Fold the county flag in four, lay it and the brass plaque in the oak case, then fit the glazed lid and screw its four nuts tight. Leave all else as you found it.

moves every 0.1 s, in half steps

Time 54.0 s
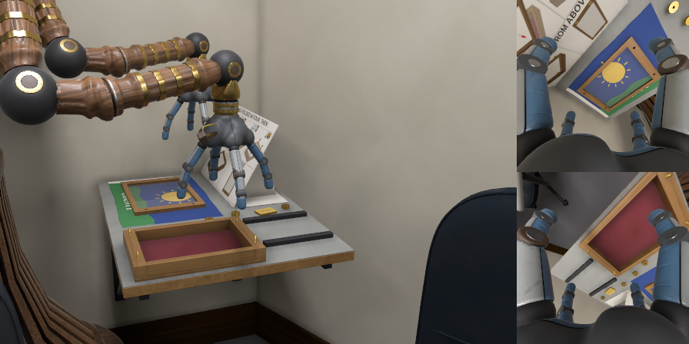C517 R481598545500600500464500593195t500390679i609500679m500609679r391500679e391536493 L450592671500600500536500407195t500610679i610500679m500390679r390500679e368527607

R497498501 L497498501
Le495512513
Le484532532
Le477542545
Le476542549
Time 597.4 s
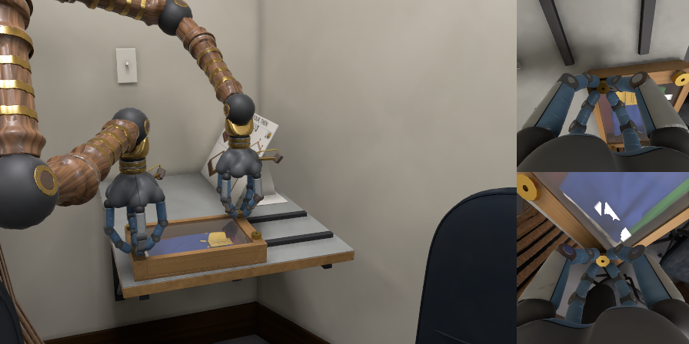C517 R430628528500600500545500411026t500478678i522500678m500523678r477500678e415559425 L487628587500600500587500451025t500523678i522501679m500478679r477500679e433501657

R497500501500408500500t500496500i503500500r497500500 L497500501500406500500t500505500i506499499m500494499
R497500501500404500500t500498500r498500500 L500500500501402498500t500504501m500495501
R498500499500404500500t500499501i503500501m500502501r498500501 L498500499501402498500t500501501i502500501r498500501e486528503
R498498499500404500500t500499501m500502501 L498498499500402500500
R497498501499406502500e595442521 L497498501500404500500e487528501
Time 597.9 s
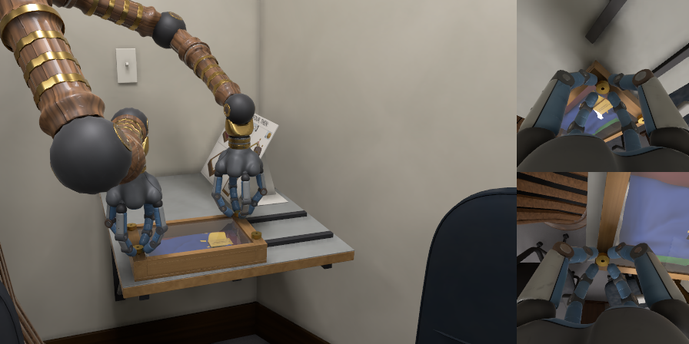C517 R430628528501600500598499480032t500474678i526500678m500526679r474500678e443545426 L487628587499600500592500540035t500527679i528500679m500473679r473500679e429510660

R497498501499410502500e581450524 L497500501500410500500
R497500501501416503500r499500500 L497498501500416500500
R497500501502416501500 L496498499501414498500
R498498499500410500500 L497500501501408498500e485530499
R498498499500406500500 L497500501500404500500
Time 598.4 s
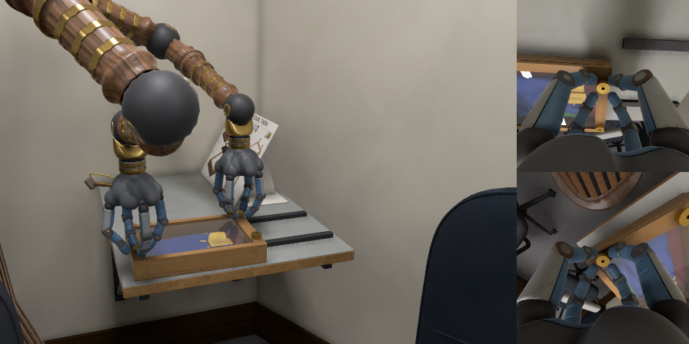C517 R430628528500600500580500561034t500473678i526500679m500527679r473500679e466529435 L487628587500600500529500596035t500527679i528500679m500473679r473500679e424518661

R497498501499404502500 L497498501500404500500
R497498501499404502500t500499500e582418582 L496500500500404500500e481536495
R497498501500402500500 L497500501500400500500
R497498501500402500500 L497498501500398500500e479538492
R497500501499404502500e545440575 L496500500501402498500
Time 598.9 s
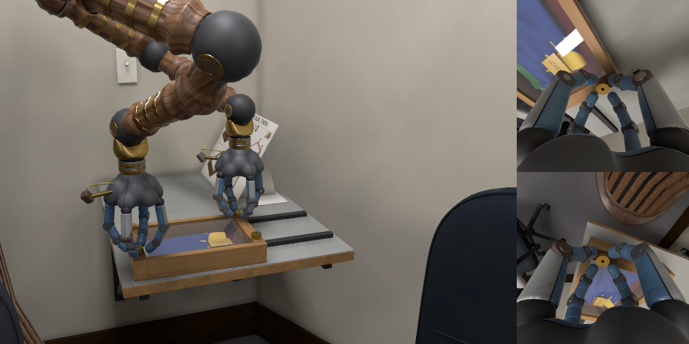C517 R429628528501600500499500600034t500473678i527500679m500527679r473500679e487508458 L487628587499600499440500580035t500527679i528500679m500473679r473500679e418528660

R497498501499406502500e519470535 L497498501501406498500
R498498499500408500500e505490508 L498498499500406500500
R497500497500408500500e501498498 L496500499500406500500
R498500499500408500500e499500497 L496500499502406501500
R497500501500408500500e498502499 L498500499502406501500
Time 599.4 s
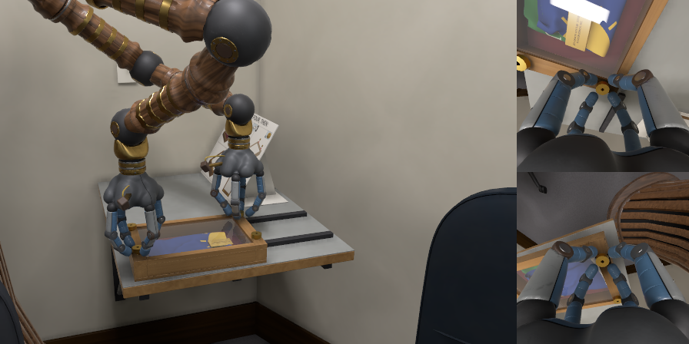C517 R429628528500600500427500568035t500473678i527500679m500527679r473500679e489505462 L487628587500600499401500511035t500527679i528500679m500473679r473500679e411539657

R497498501500408500500e501498498 L498500499501408498500
R498498499500408500500e499500497 L497500501501408498500
R498498499500408500500e499500497 L497498501501406498500
R497500501501408498500e499502497 L497498501500406500500
R497500501501408498500e498502499 L497498501500408500500
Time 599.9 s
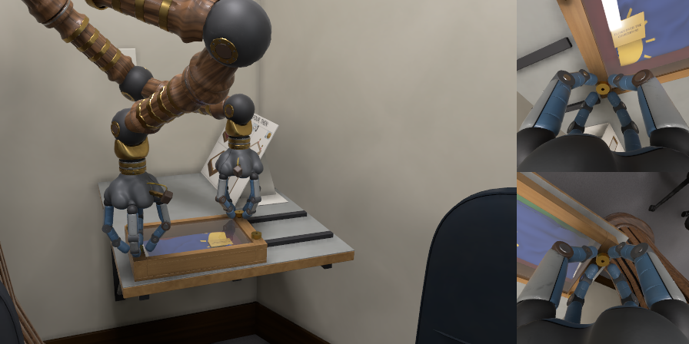C517 R429628528500600500402500478035t500473678i527500679m500527679r473500679e489505462 L487628587500600499436499423035t500527679i528500679m500473679r473500679e404550651

R498500499500408500500e498500499 L497500501501408498500
R500500500500408500500e500498496 L498500499503408499500
R497498501500408500500e501498498 L498500499502406501500
R497498501500422500500e500498500 L498500499501422498500
R497498501500458500500 L496500500501458498500
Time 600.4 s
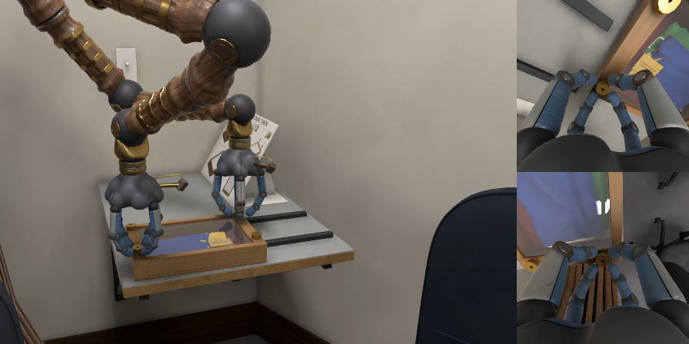C517 R430628528500600500451500413035t500473678i527500679m500527679r473500679e489505461 L487629587500600500515500401035t500527679i528500679m500473679r473500679e398559642

hold
R497500501
hold
hold
Rt500501500i499500500m500499500r501500500 L499498502500502500500t500499500i498500500m500502500r502500500
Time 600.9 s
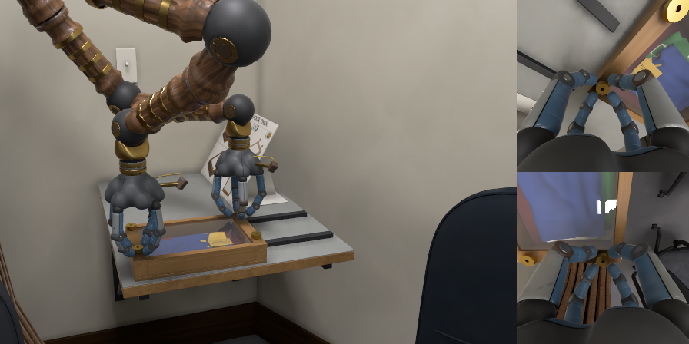C517 R430629528500600500456500410035t500473678i527500679m500527679r473500679e489505462 L487629587500600500520500402035t500527679i528500679m500473679r473500679e397560641

R498498499501502498500t500506500i493500500m500493500r507500500 Lt500493500i492500500m500508500r508500500
R498498499501504498500t500511500i489500500m500489500r511500500 L497498501500504500500t500491500i491500500m500509500r509500500
R497498501500504500500t500501500i497500499m500497499r503500499 Lt500495498i491500496m500509496r508500496
Rt500507496i488500493m500488493r512500493 L497498501500504500500t500489494i483500490m500517490r517500490
R497500501500510500500t500514491i478500486m499478486r521500486e493510485 L497498501500510500500t500484489i476500484m500525484r524500484
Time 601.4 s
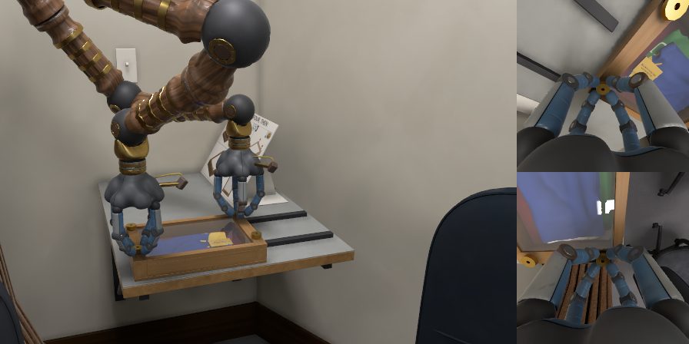C517 R430628528500600500453500412024t500478678i521500678m501521679r478500678e489505461 L487629587500600500517500402022t500521678i521500678m500479678r479500678e398560642

R497498501500544500500t500519489i473500483m499473483r527500483e472536449 L497496501500544500500t500484491i477500486m500523486r523500486
R496496500500582500500t500517490 L497496501501582498500t500484491i477500486m500523486r524500486
R496498500500600500500i475499484e430578409 L497494501500602500500t500483490i475501485m501526484r526499484e529460537
R496496500498604499500m501475484 L497494501500606500500m502526484r526498484
R497496501499606497500e407584422 L497494501498606499500i475502485m503526484e534452534
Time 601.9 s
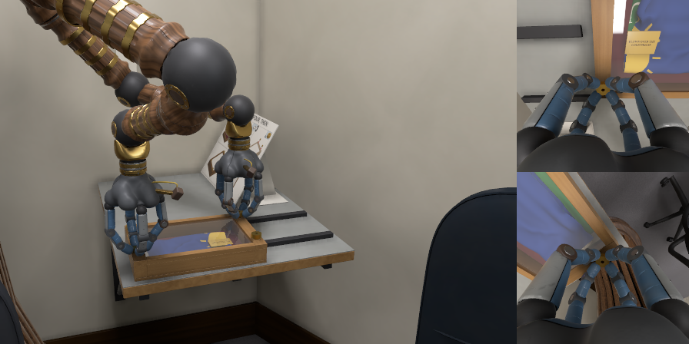C517 R430629528499600500410500455020t500480677i519501677m500519678r480500677e474522441 L487629587500600501456501410020t500520677i520499677m498480678r480502678e403552649

R497498501501606498500 L497494501497606501500i476503485r526497484
R497496501501606498500e394580441 L497494501499606502500e535450526
R497496501498604499500 L497494501500606500500
R497496501498602499500e391576467 L499494502500606500500e533452521
R496496500499602497500 L499494502499604502500
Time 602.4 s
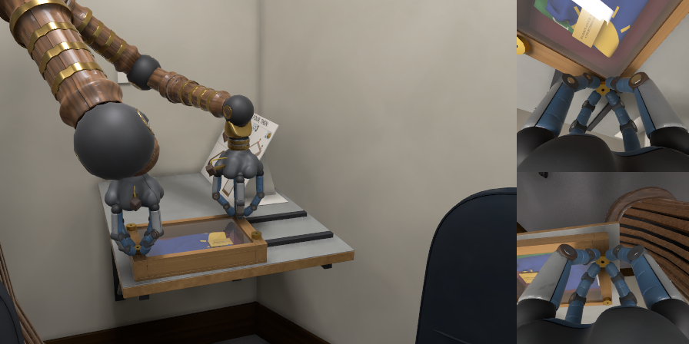C517 R430629528499600500420500560020t500480677i520500677m500520678r480500677e444544426 L487629587501600500400501500020t500520677i520499678m499480678r480501678e411540657

R496496500501600498500e390566486 L497494501499602502500e531454514
R496496500500600500500 L497494501499600502500
R497496501498600499500e393556507 L499494502500600500500e529454509
R497498501498600499500 L499494502498602499500
R495496502498598499500e403546519 L499494502500602500500i475503485e528458504
